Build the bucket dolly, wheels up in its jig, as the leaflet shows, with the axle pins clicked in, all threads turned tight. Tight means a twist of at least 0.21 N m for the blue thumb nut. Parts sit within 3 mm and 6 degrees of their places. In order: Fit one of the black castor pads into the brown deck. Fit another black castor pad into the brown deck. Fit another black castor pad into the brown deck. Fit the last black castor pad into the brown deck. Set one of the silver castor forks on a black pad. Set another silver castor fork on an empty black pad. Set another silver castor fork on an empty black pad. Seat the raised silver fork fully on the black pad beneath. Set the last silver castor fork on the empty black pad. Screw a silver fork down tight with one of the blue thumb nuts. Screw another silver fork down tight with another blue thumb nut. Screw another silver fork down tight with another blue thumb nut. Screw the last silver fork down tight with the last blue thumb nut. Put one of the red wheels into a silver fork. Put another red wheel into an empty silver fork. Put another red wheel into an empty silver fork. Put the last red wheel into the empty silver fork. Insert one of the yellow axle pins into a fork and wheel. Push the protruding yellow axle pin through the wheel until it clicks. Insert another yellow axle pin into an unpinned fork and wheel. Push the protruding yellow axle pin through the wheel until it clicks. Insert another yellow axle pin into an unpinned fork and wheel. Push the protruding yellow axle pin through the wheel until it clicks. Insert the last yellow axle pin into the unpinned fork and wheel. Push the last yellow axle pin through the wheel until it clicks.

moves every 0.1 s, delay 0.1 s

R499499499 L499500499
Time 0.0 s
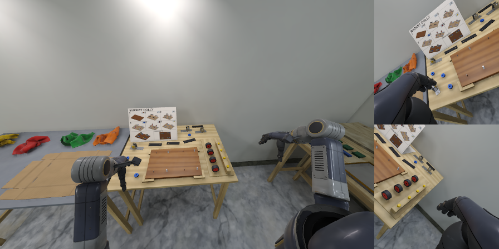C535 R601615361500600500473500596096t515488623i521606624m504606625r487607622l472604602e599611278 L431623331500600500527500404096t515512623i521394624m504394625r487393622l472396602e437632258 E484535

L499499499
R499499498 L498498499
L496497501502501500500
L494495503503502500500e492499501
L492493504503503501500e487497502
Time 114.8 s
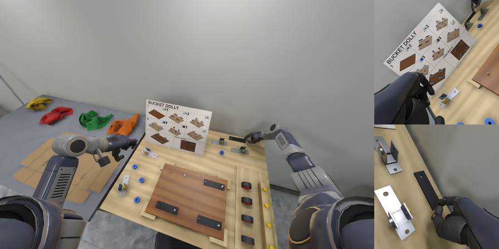C549 R608682364506597476476525594000t533578594i529610622m505540564r490538559l478537555e598605281 L428634324500600500443500418027t516482606i516424608m506456574r490460566l479461559e396615236 E500549

hold
R501503497i499500500
R502503495
R504503494i499499500
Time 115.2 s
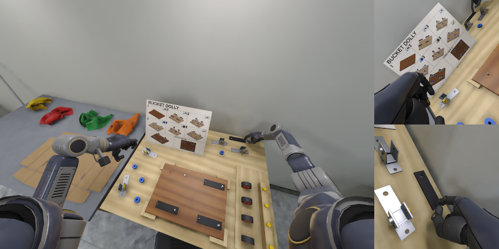C549 R609682364506597477476524594000t533578594i530612621m505540564r490538559l478537555e598606280 L428634324500600500443500418027t516482606i516424608m506456574r490460566l479461559e396615236 E500549

R505503492e504498497
R507502490i499496501
R508502489i499497501
R505502492
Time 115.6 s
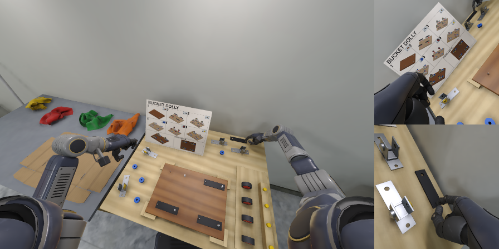C549 R611682361506597477476524594000t533578594i529613620m505540564r490538559l478537555e600605277 L428634324500600500443500418027t516482606i516424608m506456574r490460566l479461559e396615236 E500549

Ri499497502
hold
Ri499496502
Ri499494502
R502503496i499493503
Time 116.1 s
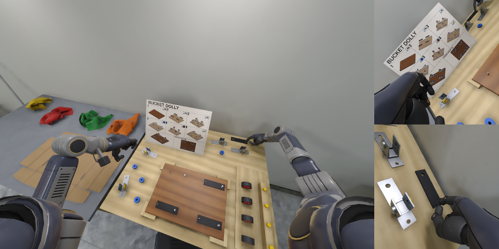C549 R612682361506597477476524594000t533578594i529613620m505540564r490538559l478537555e600606277 L428634324500600500443500418027t516482606i516424608m506456574r490460566l479461559e396615236 E500549

R504503493
R506503490i498493502
R508503488i498494502
R511503485i498494502
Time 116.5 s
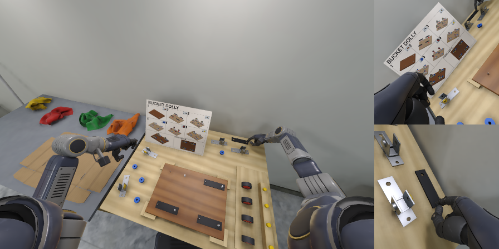C549 R613682359506597477476524594000t533578594i529610621m505540564r490538559l478537555e601606274 L428634324500600500443500418027t516482606i516424608m506456574r490460566l479461559e396615236 E500549

R513503483i499495502
R514503482
R514503482
R514503481
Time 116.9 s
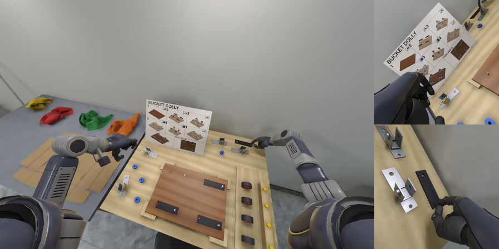C549 R618682353506597477476524594000t533578594i528609622m505540564r490538559l478537555e603607269 L428634324500600500443500418027t516482606i516424608m506456574r490460566l479461559e396615236 E500549

R514503481
R513503482
R513503483
R511503485
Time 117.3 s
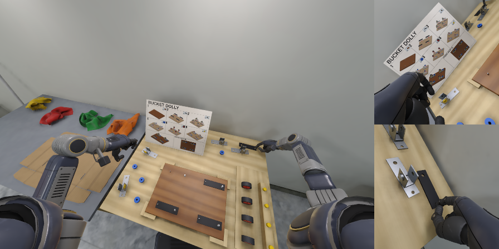C549 R624682347506597477476524594000t533578594i528610622m505540564r490538559l478537555e604608264 L428634324500600500443500418027t516482606i516424608m506456574r490460566l479461559e396615236 E500549

R508503488
R504502493
R501500497i500496501
R500497498
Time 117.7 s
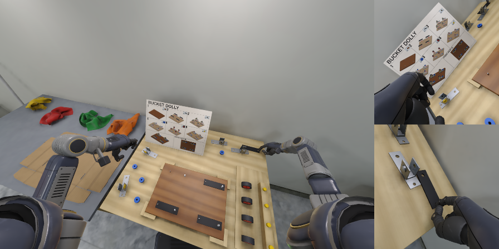C549 R627682344506597477476524594000t533578594i528609622m505540564r490538559l478537555e604608263 L428634324500600500443500418027t516482606i516424608m506456574r490460566l479461559e396615236 E500549

R500493498499500499500
R500485499i500501500e506494497
R500480499i500503499
R500486498i500503499
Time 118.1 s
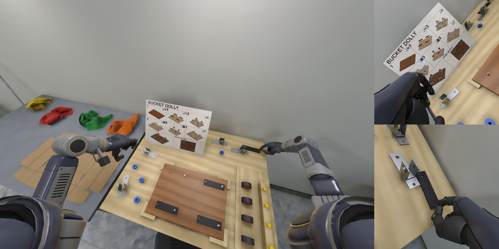C549 R626678344507597476476525594000t533578594i528607622m505540564r490538559l478537555e606607261 L428634324500600500443500418027t516482606i516424608m506456574r490460566l479461559e395615236 E500549

hold
Ri500501500
Ri500501500
R500499500
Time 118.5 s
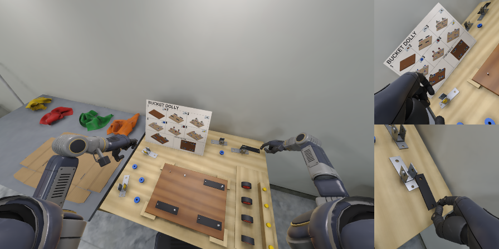C549 R626676343506597476476525594000t533578594i529610622m505540564r490538559l478537555e606607261 L428634324500600500443500418027t516482606i516424608m506456574r490460566l479461559e396615236 E500549

hold
Rt499498502
Rt498484517i496499501m500500501
Rt494457530i491498502m501501505r500500502l500500501
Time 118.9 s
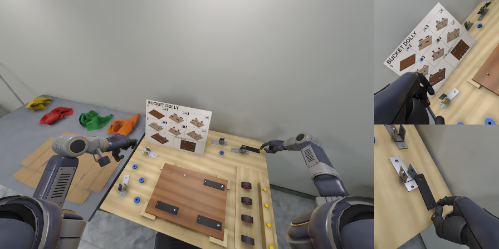C549 R627676343506597475476525594000t532574599i528610622m505540564r490538559l478537555e606607261 L428634324500600500443500418027t516482606i516424608m506456574r490460566l479461559e396615236 E500549

Rt489432528i489496502m501501506r500501503l501501502
Rt487433513m501502507r500502506l501501503
Rt488451499i495497500m500502505l501500502
Rt493474495i498499500m500502504
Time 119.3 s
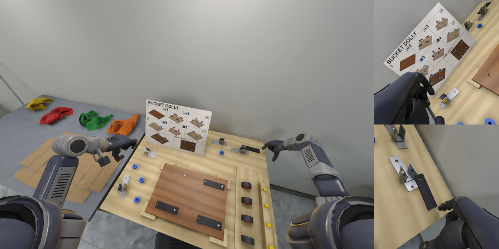C549 R627676343506597476476525594059t519500626i516606624m506542572r490539564l479538557e606607261 L428634324500600500443500418027t516482606i516424608m506456574r490460566l479461559e396615236 E500549

Rt496488497l500500501
Rr500501501
Rl500501501
hold
R498499500500501500500t500506502i500487502l500501501
R495499503501503500500t500512501i500482498
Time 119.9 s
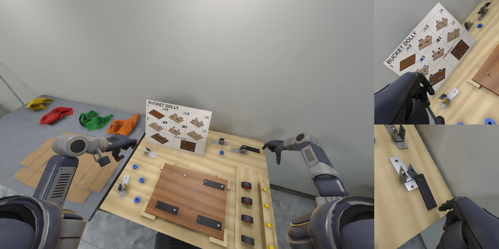C549 R627676343506597475476525594071t515488623i515605624m506543574r490540566l479539559e606607261 L428634324500600500443500418027t516482606i516424608m506456574r490460566l479461559e396615236 E500549

R492500506502505501500t500511501i500484496
R490500508503507501500t500510499i500487485
R488500510504509500500t500509494i501489485
R486501512506512500500t500511488i501492489
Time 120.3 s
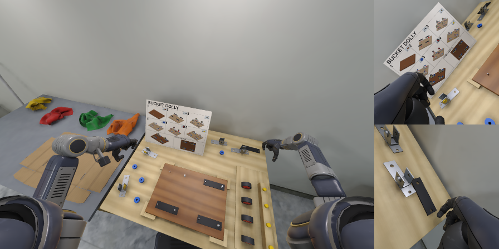C549 R623676347503598478484522596045t515502624i516581614m506543574r490540566l478539560e605609260 L428634324500600500443500418027t516482606i516424608m506456574r490460566l479461559e396615236 E500549

R484501514507514501500t500512484
R483501514507515500500t501510488
R483501514507516499500t499502501i500496499m500500499
R483502514507515499500t499496503i500499500m499500500
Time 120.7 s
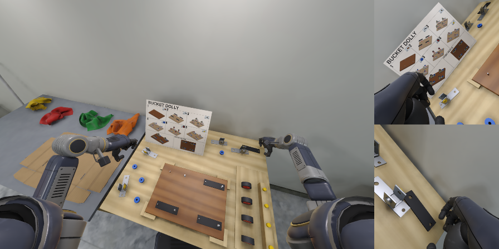C549 R616677354500599488506512599028t516517608i516576607m506543574r490540566l478539560e600614258 L428634324500600500443500418027t516482606i516424608m506456574r490460566l479461559e396615236 E500549

R484503514507514499500t500499499m499500500e490509500
R485506512506513499500t500506495i500497499m500500499r500500499l501500499
R488508509505511499500t501512495i501492498m501500497r500500497l501500497
R493509505504508499500t501502498i500502501m501500500r500500501l501500500
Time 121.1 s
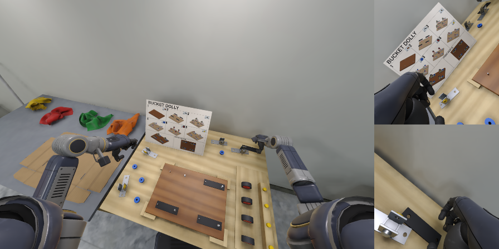C549 R609679360499600497526503597025t516518608i517572607m506544573r490540565l479539559e595618259 L428634324500600500443500418027t516482606i516424608m506456574r490460566l479461559e396615236 E500549

R497508502502505500500t500498499l500500501
R499505499501503500500m500500502
R500501499
hold
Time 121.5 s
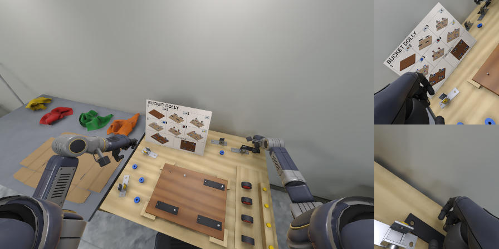C549 R608682361500600500533500594026t516519607i516575608m506543574r490540566l479539559e593620259 L428634324500600500443500418027t516482606i516424608m506456574r490460566l479461559e396615236 E500549

hold
R500506499
R500513499500499500500
R499515499
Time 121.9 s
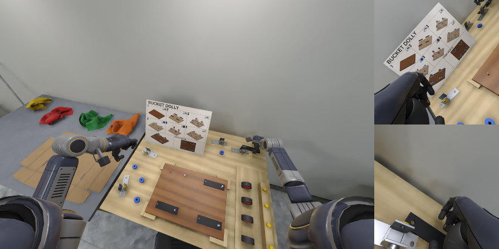C549 R608685361500600500532500595026t516518607i516576608m506543574r490540566l479539559e593620259 L428634324500600500443500418027t516482606i516424608m506456574r490460566l479461559e396615236 E500549

R500514499
R500511499
R499507499
hold
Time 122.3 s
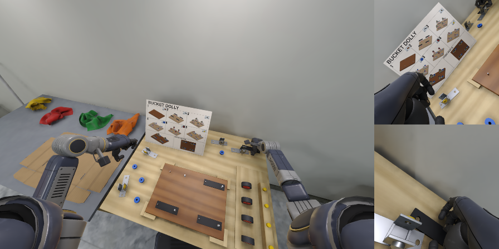C549 R608690361500600500532500595026t516518607i516576608m506543574r490540566l479539559e592620260 L428634324500600500443500418027t516482606i516424608m506456574r490460566l479461559e396615236 E500549

R500500499
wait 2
Rt501505500i500495500
hold
Ri501495500
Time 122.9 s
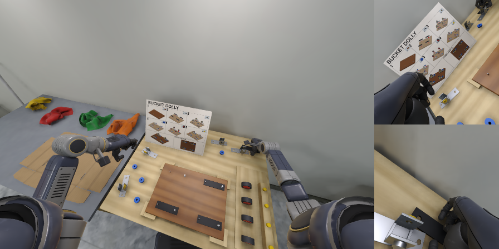C549 R608690361500600500532500595021t516522607i517572608m506543574r490540566l479539559e592620261 L428634324500600500443500418027t516482606i516424608m506456574r490460566l479461559e396615236 E500549

Ri501495500
Ri500495500
Rt500502500i500495500
Rt501503500i500499500
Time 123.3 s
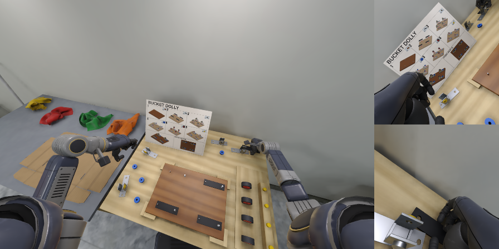C549 R608690361500600500532500595016t517524607i517567608m506543574r490540566l479539559e592620261 L428634324500600500443500418027t516482606i516424608m506456574r490460566l479461559e396615236 E500549

Rt500502499i500497498r500500499
Rt500503499i501496498m500500498r500500498l500500499
Rt500504499i501494498m500500497r500500497l500500498
Rm500500497r500500497l500500498
Rt500505498i501493498m500500497r500500497l500501498
Ri501493497m500500497l501501498
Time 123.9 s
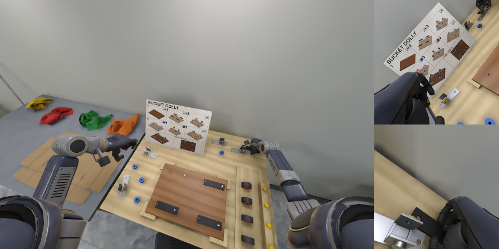C549 R608690361500600500532500595016t517524607i517567608m506544571r490540563l479539557e592620261 L428634324500600500443500418027t516482606i516424608m506456574r490460566l479461559e396615236 E500549

Rt500506498i501492497m500500497r499501498l501501498
hold
R500496499t500507497i501491496m500500498r500501498l500500498
R500489499
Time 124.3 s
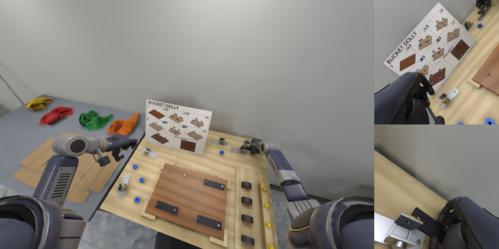C549 R608690361500600500532500595015t517525607i517567608m506544568r490541561l479540555e592620260 L428634324500600500443500418027t516482606i516424608m506456574r490460566l479461559e396615236 E500549

R500478499t500509496i502490495m500501498r500501498l500500498
R500467499e508495495
R495459498t500510496i502488495m500501498r500501498l500501499e508495494
R486456495e505498493
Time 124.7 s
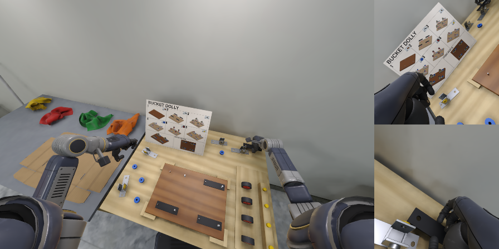C549 R608679361500600500532500595016t517525607i517567608m506545566r490542559l479540553e594619258 L428634324500600500443500418027t516482606i516424608m506456574r490460566l479461559e396615236 E500549

R473462491t500511495i502487494r500500498l500501499e498504492
R459475487e489510490
R449487485t501512495m500500499r499501499l500500499e482513490
R446494484e478514491
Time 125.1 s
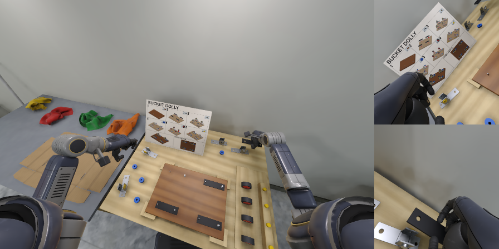C549 R594665357500600501532499595016t517525607i517567608m506545564r490542557l478542552e590623253 L428634324500600500443500418027t516482606i516424608m506456574r490460566l479461559e396615236 E500549

R446498484e476514492
R447499484e475513493
R452500485500497500500e479510493
R460500487500491500500
